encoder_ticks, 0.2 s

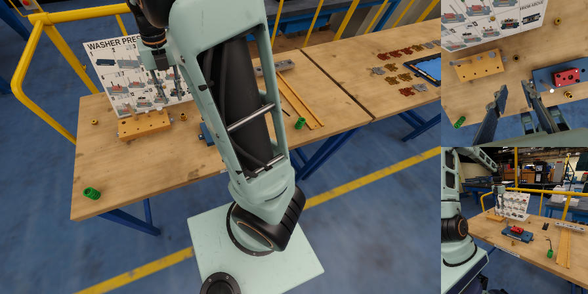R joints -35 21 -28 98 11 64 4, 494 108 199, 0 0 -100, 0 -100 0, 38. Torso joints 383. Base. Camera -15 111 625, 50 -18 -85, -34 -94 0
1649,2283,1734,3166,2169,2772,2093,38,383,0,0,2048

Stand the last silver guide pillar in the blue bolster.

1636,2351,1757,3065,2188,2806,2138,38,383,0,0,2048
